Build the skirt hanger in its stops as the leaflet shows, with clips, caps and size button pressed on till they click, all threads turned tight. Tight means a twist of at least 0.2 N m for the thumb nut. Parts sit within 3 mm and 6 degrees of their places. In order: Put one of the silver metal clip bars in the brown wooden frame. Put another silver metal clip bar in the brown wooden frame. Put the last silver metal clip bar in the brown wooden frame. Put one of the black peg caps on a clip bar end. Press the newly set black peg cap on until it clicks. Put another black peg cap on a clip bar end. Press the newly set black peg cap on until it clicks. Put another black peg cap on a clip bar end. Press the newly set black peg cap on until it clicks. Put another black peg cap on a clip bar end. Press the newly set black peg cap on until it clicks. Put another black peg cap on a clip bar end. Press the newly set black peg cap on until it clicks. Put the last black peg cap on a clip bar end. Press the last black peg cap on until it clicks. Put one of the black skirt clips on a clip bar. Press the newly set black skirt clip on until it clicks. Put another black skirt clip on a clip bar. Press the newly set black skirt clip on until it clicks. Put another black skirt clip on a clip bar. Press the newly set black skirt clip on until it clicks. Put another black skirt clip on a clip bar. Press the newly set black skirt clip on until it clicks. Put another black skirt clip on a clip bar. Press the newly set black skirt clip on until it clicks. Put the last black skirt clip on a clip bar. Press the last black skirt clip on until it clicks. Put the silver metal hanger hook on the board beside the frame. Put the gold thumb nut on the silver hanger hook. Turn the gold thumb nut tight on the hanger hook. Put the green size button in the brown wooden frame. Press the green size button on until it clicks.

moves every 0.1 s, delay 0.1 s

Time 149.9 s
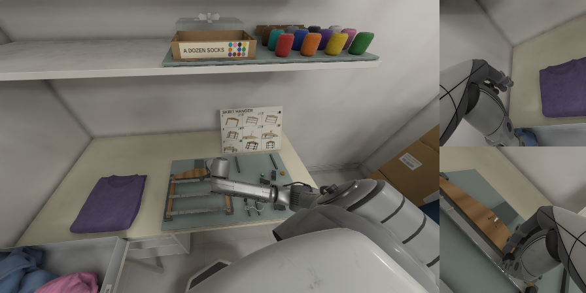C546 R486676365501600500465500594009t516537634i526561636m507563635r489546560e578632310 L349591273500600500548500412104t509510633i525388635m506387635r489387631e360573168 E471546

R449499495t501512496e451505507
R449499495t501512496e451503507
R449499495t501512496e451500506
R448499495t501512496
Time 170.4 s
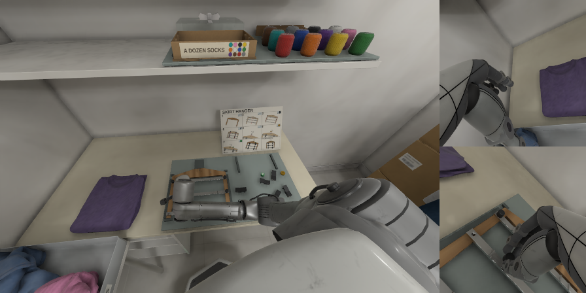C546 R451676340501600500465500594009t516537634i526562635m507564635r489547560e550640303 L349591273500600500548500412104t509510633i525388635m506387635r489387631e360573168 E471546

R462501497t501513496e463496502
R474503498t501513496
R484504499t501513496
R493503499t501513496
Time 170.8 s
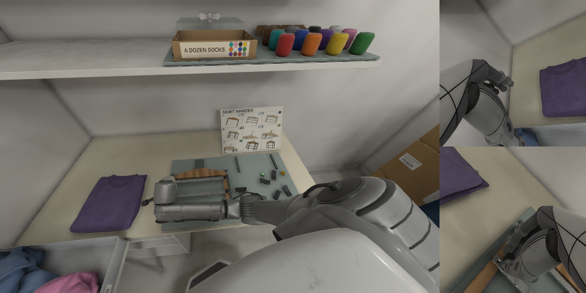C546 R437677338501600500465500594010t516537634i526562635m507564635r489547560e534638303 L349590273500600500548500412104t509510633i525388635m506387635r489387631e360573168 E471546

Rt501513496
R502500500t501513496
R502500500t501513496
Rt501513496
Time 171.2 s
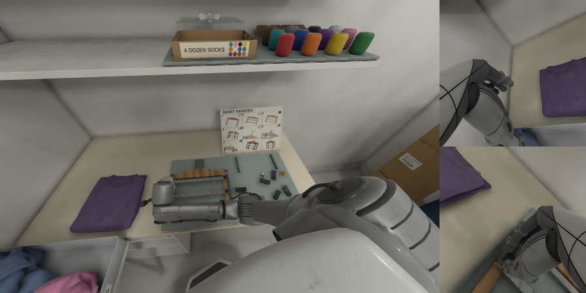C546 R435678338500600500465500594010t516537634i526562635m507564635r489547560e532638303 L349590273500600500548500412104t509510633i525388635m506387635r489387631e360573168 E471546

Rt501513496
Rt501513496
R502498500t501513496
Rt501513496
Rt501513496
Rt501513496
Rt501513496
R501501499t501513496
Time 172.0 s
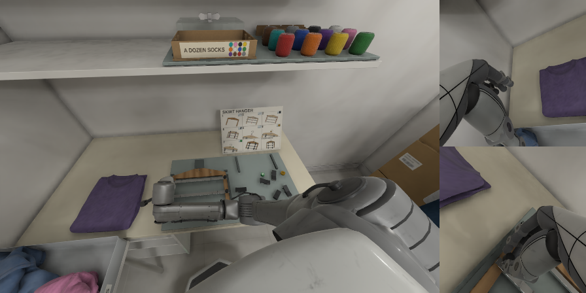C546 R435677339500600500465500594010t516537634i526562635m507564635r489547560e532638303 L349590273500600500548500412104t509510633i525388635m506387635r489387631e360573168 E471546

R502504498t501513496
R502507498t501513496
R502509498t501513496
R502508499t501513496
